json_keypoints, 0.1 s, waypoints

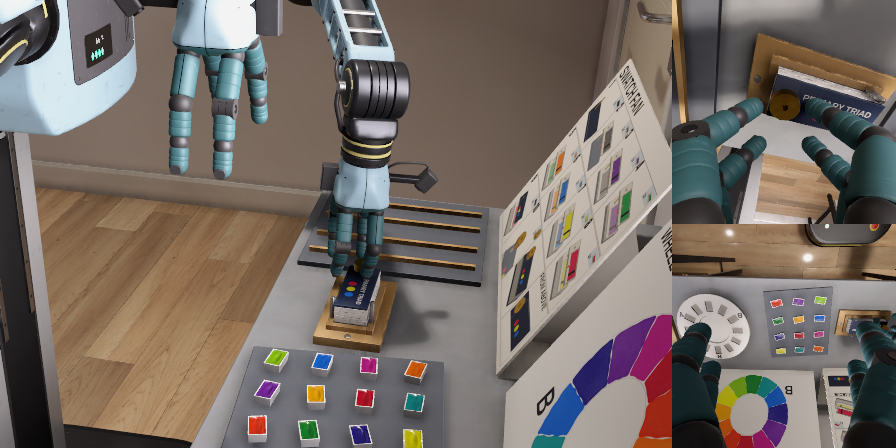R 366 -348 320, 0 0 -100, 0 100 0, 112, tips 19 -66 131, 19 66 131, -19 66 131, -19 -66 131. L 451 -79 63, -9 -2 -100, 24 -97 0, 33, tips 19 24 131, 19 -24 131, -19 -23 131, -19 24 131. Base. Camera 579 -1092 611, -13 89 -44, 99 16 3
{"right": {"points": [365.7, -348.1, 440.0, 365.5, -413.7, 319.9, 365.5, -282.0, 320.1], "thumb": [18.6, -65.9, 131.2], "index": [18.6, 65.7, 131.2], "middle": [-18.6, 65.7, 131.2], "ring": [-18.6, -65.7, 131.2]}, "left": {"points": [461.3, -76.4, 182.5, 456.9, -104.5, 62.9, 444.1, -53.4, 63.0], "thumb": [18.8, 24.4, 130.6], "index": [18.6, -24.4, 131.1], "middle": [-18.6, -23.5, 131.2], "ring": [-18.6, 23.9, 130.9]}, "base": [0.0, 0.0, 0.000]}

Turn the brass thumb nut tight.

{"right": {"points": [365.7, -347.7, 440.0, 365.6, -413.5, 320.0, 365.6, -281.8, 320.1]}, "left": {"points": [466.2, -82.1, 183.2, 489.8, -98.1, 63.6, 437.6, -86.8, 63.8], "thumb": [18.8, 24.5, 130.6], "index": [18.6, -24.1, 131.0], "middle": [-18.6, -23.7, 131.3], "ring": [-18.6, 22.7, 130.5]}, "base": [0.5, -0.1, 0.000]}
